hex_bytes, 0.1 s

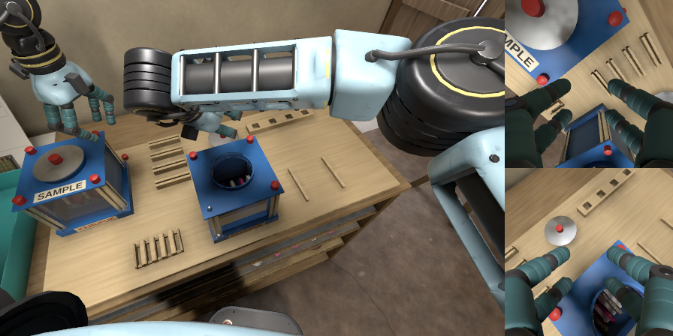R -70 343 372, 23 79 57, 93 0 -37, 36, tips 18 -26 131, 19 26 131, -19 26 131, -19 -26 131. L -329 336 351, 1 100 -1, 30 0 95, 36, tips 19 26 131, 19 -26 131, -19 -26 131, -19 26 131. Base. Head 7 54. Camera 1457, 0 81 59, 100 0 0

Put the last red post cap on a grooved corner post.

800800800800800800ADD80080080080080080080080080080080080093389C7FF8077F68C4AD9800800800800800800800800800800800800800800800800800
